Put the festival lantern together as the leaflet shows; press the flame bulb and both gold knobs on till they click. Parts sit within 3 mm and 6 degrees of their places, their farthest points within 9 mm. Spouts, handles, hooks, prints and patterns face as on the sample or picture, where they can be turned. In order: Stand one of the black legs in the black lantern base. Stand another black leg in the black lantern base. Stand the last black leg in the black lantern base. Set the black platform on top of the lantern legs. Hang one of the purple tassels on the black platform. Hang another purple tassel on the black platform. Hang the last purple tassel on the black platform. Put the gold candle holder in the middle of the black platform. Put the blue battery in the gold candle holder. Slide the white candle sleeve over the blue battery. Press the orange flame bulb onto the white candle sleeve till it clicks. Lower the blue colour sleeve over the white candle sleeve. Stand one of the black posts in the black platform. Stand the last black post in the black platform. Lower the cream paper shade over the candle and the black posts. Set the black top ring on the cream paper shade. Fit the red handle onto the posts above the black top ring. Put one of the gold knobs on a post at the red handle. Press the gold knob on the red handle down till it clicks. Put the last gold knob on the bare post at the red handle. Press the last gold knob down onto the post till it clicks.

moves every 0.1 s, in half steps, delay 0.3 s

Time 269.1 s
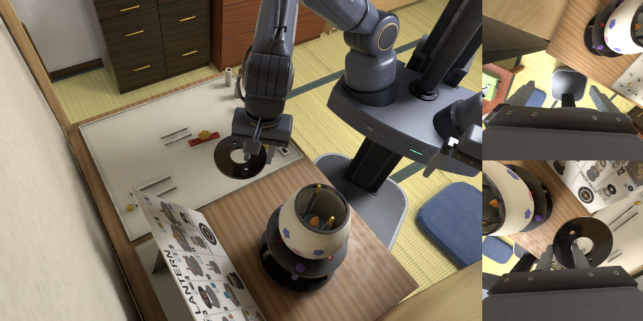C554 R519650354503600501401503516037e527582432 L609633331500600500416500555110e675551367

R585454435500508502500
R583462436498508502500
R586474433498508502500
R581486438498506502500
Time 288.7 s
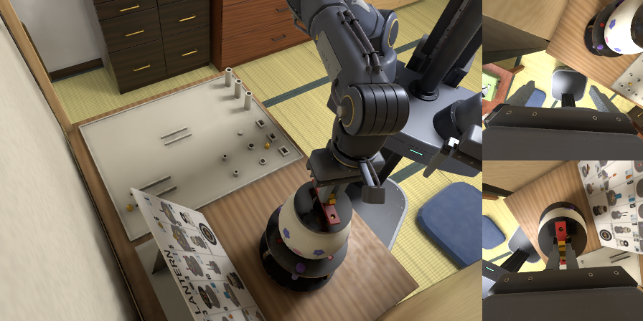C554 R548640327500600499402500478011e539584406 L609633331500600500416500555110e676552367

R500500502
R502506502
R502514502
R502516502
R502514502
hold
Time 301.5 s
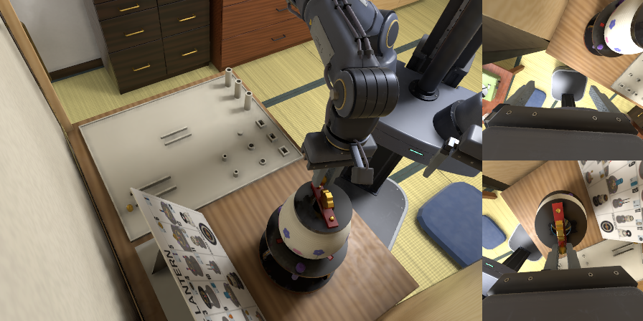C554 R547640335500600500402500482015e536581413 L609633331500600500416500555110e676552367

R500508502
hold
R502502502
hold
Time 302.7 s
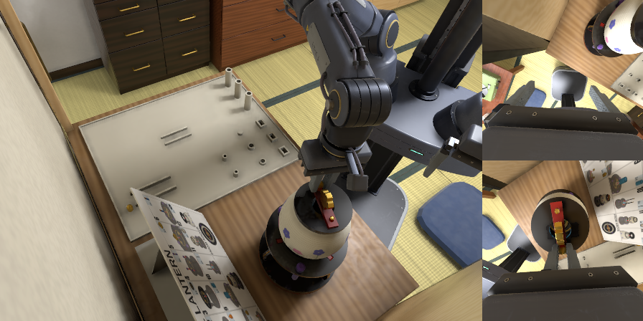C554 R546645335500600500402500481025e535583413 L609633331500600500416500555110e676552367

R503458504
R500460502
R500472502
hold
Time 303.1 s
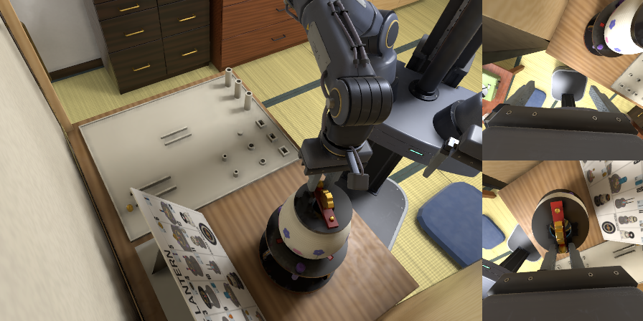C554 R547641336500600500402500481024e536581414 L609633331500600500416500555110e676552367

hold
hold
R502498502500500500476
hold
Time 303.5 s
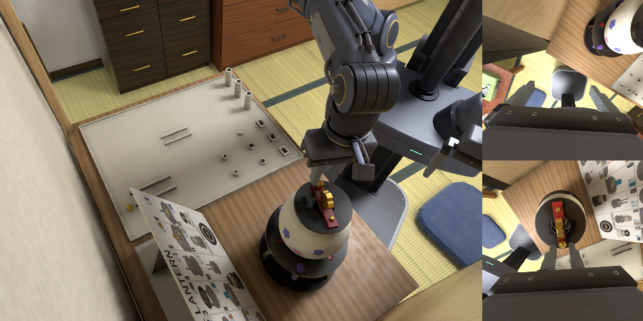C554 R547637336500600500402500481024e537580414 L609633331500600500416500555110e676552367

hold
hold
hold
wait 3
R500506502
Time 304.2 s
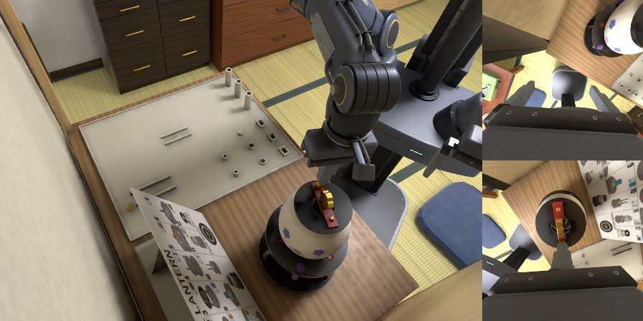C554 R547637336500600500402500481000e537580414 L609633331500600500416500555110e676552367

R502516502
R503524504
R503528506
R501532506
hold
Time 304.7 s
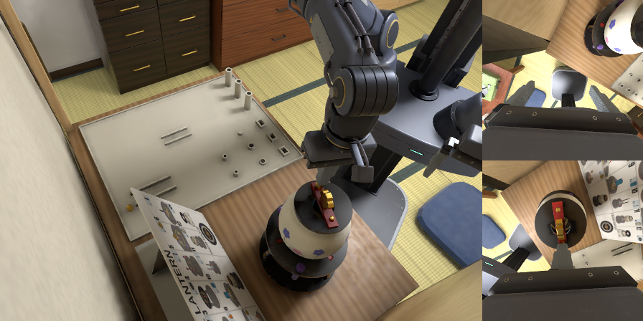C554 R547639336500600499402500481000e537580414 L609632331500600500416500555110e676551367

R496524503
R496512501
R498502500
R500490500e499506494
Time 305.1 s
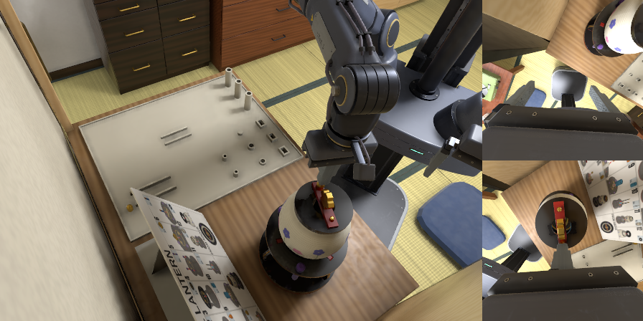C554 R547639336500600499402499481000e537580414 L610633331500600500416500555110e675552366

R502486502
hold
R501494504
hold
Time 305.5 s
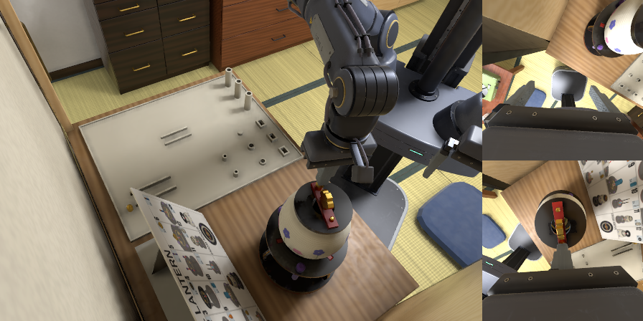C554 R546638335500600500402500481000e537581414 L609633330500600500416500555110e675552367

R500498502
R498492502500504500500
R492480503496508499500
R473478507492512499500
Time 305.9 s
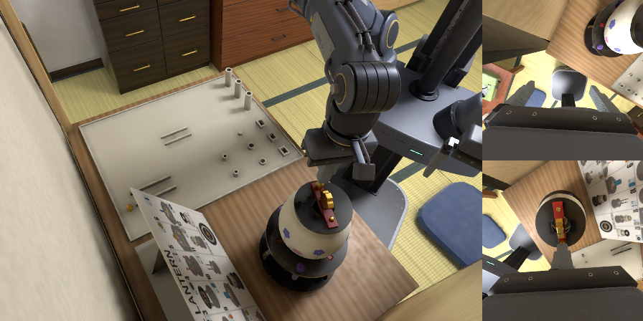C554 R546637336500600500402500481000e537580414 L609632331500600500416500555110e676552367

R441492514488518500500
R416510520488524498535
R405526524486524498500
R402536522486522500500e467516546
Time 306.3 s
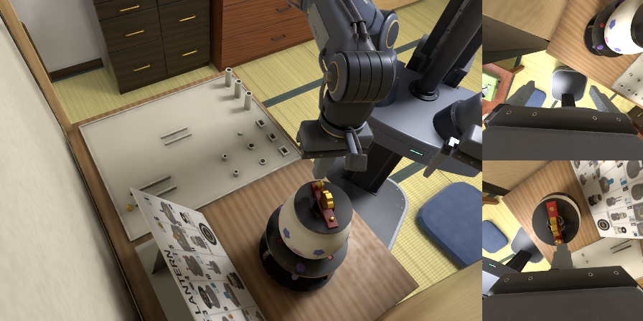C554 R542634336500600496401500487000e536579416 L609633331500600500416500555110e676552367

R404540522486522502500e466520540
R402544520486524502500
R404548520486524502500
R406550518486522502500
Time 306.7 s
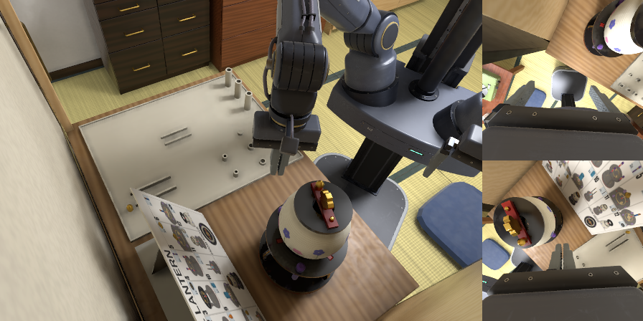C554 R519641341499599485400500507018e529581428 L609632331500600500416500555110e676552367

R406550518486522502500
R407550515487522504500
R406554518487524504500e474540516
R407552515487524506500e474544514
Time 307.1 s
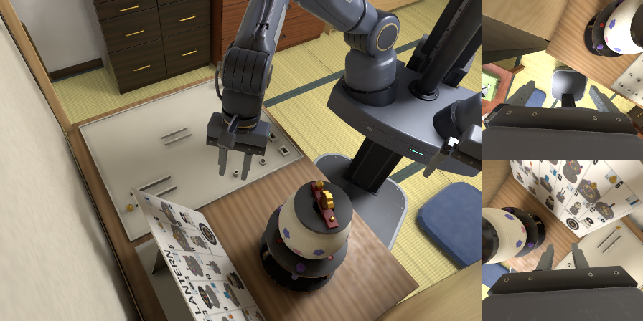C554 R502650344495597477402500521035e525585433 L609633331500600500416500555110e676551367

R408554517487524506500e475544510
R409552515487522506500
R406556518487522506500
R409556515487522508500
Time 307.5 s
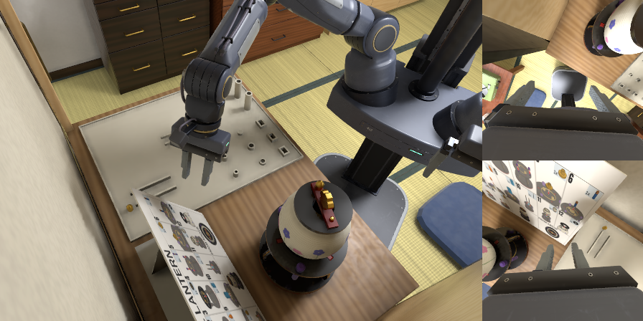C554 R479663348487594468408500539035e518594437 L609632331500600500416500555110e676552367

R409560513489524508500
R413562510489524508500
R416564508489524510500
R420568507487522510500
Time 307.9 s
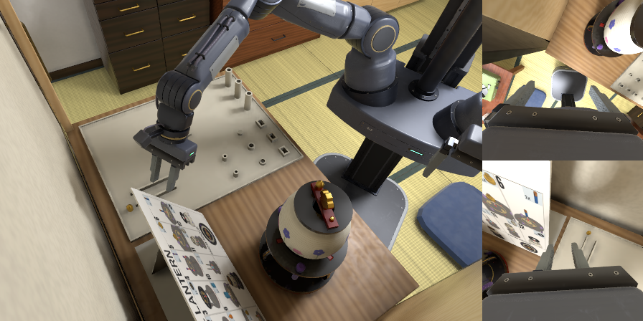C554 R459676351477590463416500554035e514605436 L609632331500600500416500555110e676552367

R426574504489522510500
R440572504491522510500
R464560500493518509500
R482542499493512507500
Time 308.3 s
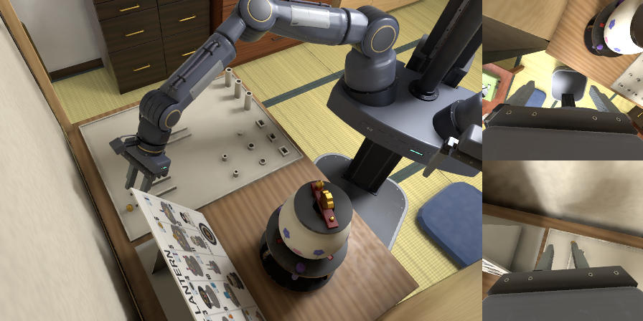C554 R443689352467586461425501566035e512615433 L609633331500600500416500555110e676552367

R494524499497506505500
R500510500e500518498
Re500512502
hold
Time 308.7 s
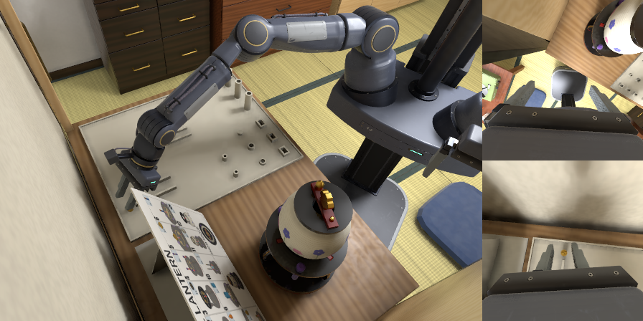C554 R435701353458582461432500574035e512626428 L609633331500600500416500555110e676552367

hold
hold
R502498500
hold
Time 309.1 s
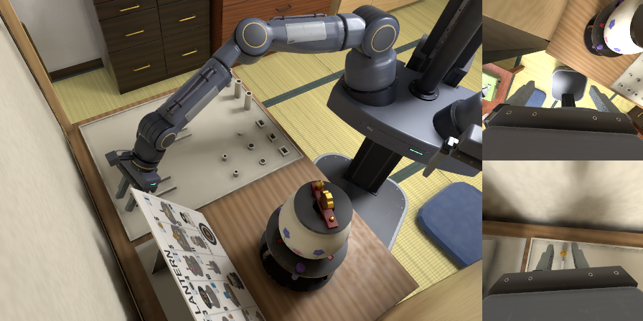C554 R435702352458582462433500574035e512628429 L609633331500600500416500555110e676551367

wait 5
R504496501
hold
hold
hold
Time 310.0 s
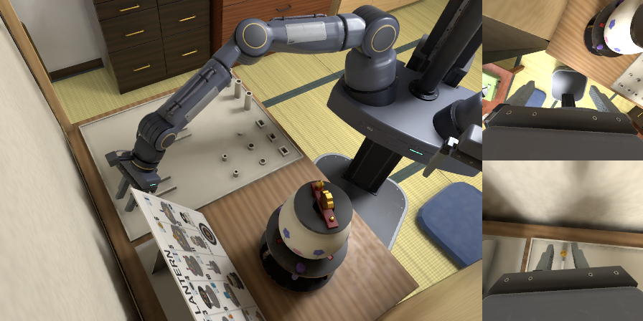C554 R435702352458582462433500574035e512628428 L609633331500600500416500555110e676551367

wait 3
R502508502
R503520504
R503532504
R502534502
R504530501
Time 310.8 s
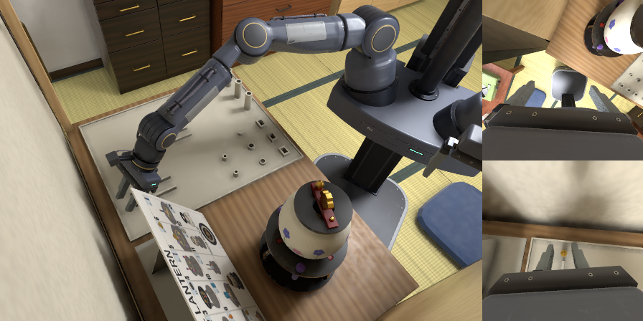C554 R436703352458582462433500574035e512629428 L609633331500600500416500555110e676551367

R504518499
R502508502
hold
hold
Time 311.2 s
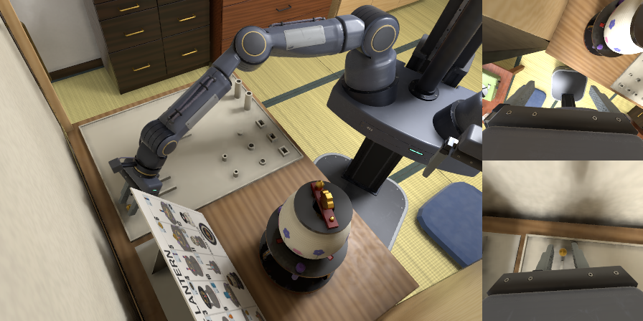C554 R436710353458582462433500574035e512634427 L609633331500600500416500555110e676551367

R502496502500500500465
hold
hold
hold
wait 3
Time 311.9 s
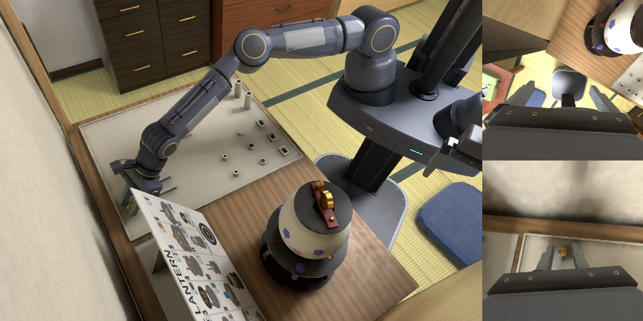C554 R436711353458582462433500574035e512634427 L609633331500600500416500555110e676551367

hold
hold
hold
R504484499
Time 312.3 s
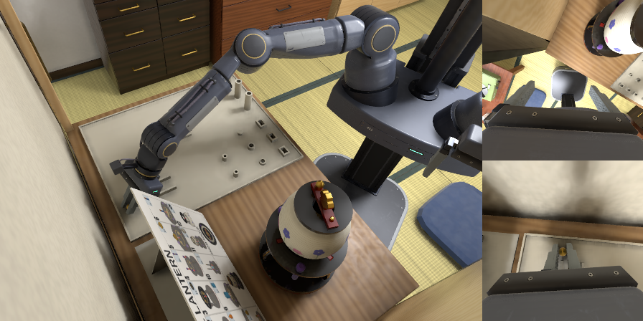C554 R436711353458582462433500574015e512634427 L609633331500600500416500555110e676551367

R506466499498498500500
R518442501498490500500
R535426502500484500500
R557414499500480500500
R577416497500478500500
R589424497500478500500
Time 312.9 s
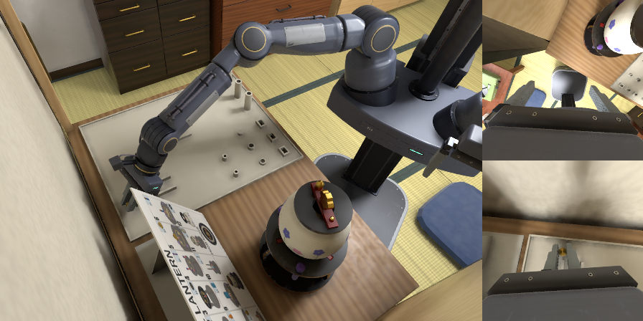C554 R437705353459582460431500572015e512629430 L609633331500600500416500555110e676551367

R592428493500478500500e513428540
R595432486500478498500
R594434480500478498500
R597436476500476500500
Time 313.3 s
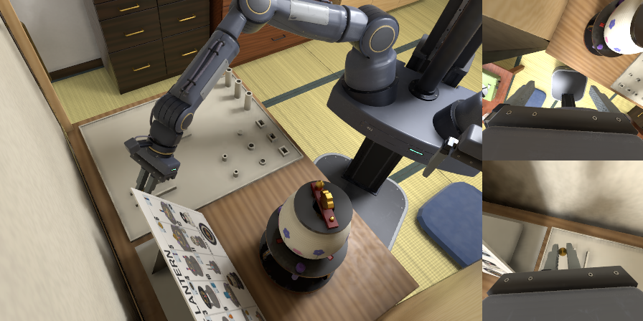C554 R453687352465582454420500560015e513606442 L609633331500600500416500555110e676551367

R596440470500478500500
R598438466500478500500
R595438464500478500500e516468501
R593440464500478500500
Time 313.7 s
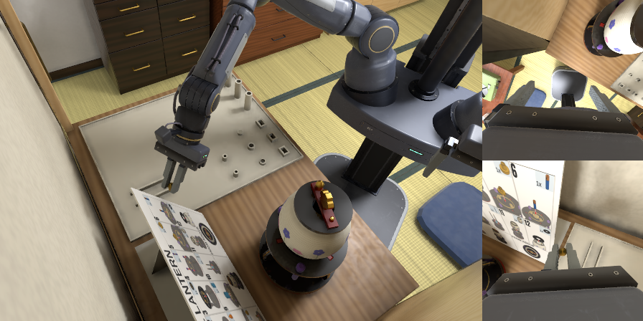C554 R473674348473582449411500546015e517594445 L609633331500600500416500555110e676552367

R593440464500478498500
R595438462500478498500
R591440465500478500500
R591440463500478500500
